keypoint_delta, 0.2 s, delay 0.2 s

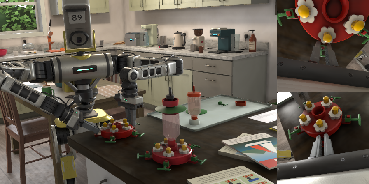R -195 454 1338, 81 57 14, 17 0 -99, 7. L -52 453 1408, 0 100 0, -70 0 71, 15. Base. Camera 486, -1 22 98, 100 5 0

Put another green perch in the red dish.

R500501500501499493499499506 L500513500506500494494500506 B500500500
